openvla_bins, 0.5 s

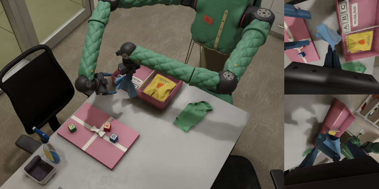R -170 -61 1755, 62 -4 79, -27 -95 16, 94. L -69 -92 1736, -1 61 79, 87 -38 31, 2. Base. Camera 2324, 1 -61 -79

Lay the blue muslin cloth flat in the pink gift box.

130 126 132 130 131 132 219 128 128 128 129 143 146 0 128 128 128
